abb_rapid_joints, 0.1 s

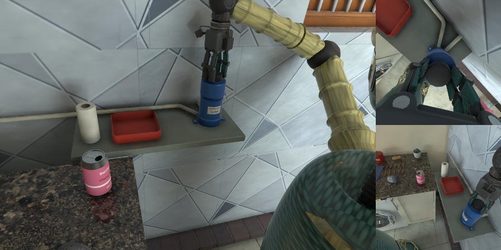R joints 123 46 95 106 121 110 -115, 600 -181 1126, 0 0 -100, 1 -100 0, 51. Torso joints 415. Base. Camera 72 490 1444, 58 -61 -54, -70 -71 6
MoveAbsJ [123.1,46.4,94.7,105.9,121.4,110.2,-114.7], vmax, fine, tool0;
g_MoveTo 51.3;
Set_torso [415.2];
Set_base [0.0,0.0,0.0];

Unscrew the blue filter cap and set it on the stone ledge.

MoveAbsJ [122.8,46.3,95.2,105.7,121.4,110.4,-131.0], vmax, fine, tool0;
g_MoveTo 41.7;
Set_base [0.2,0.0,0.0];
